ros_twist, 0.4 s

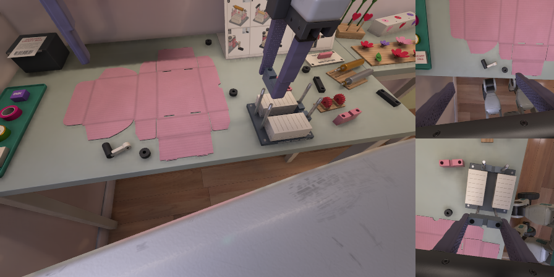R 377 -251 146, 1 -1 -100, -98 18 -1, 65. L 419 136 245, 0 0 -100, 0 -100 0, 128. Base. Head -19 57. Camera 136 -23 387, 51 -18 -84, -33 -94 0

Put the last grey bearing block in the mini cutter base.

right_twist: {linear: {x: -0.009, y: 0.007, z: -0.031}, angular: {x: 0.00, y: 0.00, z: 0.00}}
right_gripper: {position: 0.055}
left_twist: {linear: {x: 0.000, y: 0.000, z: 0.000}, angular: {x: 0.00, y: 0.00, z: 0.00}}
left_gripper: {position: 0.128}
cmd_vel: {linear: {x: 0.000, y: 0.000}, angular: {z: 0.000}}
head: {pan: 0.00, tilt: 0.00}
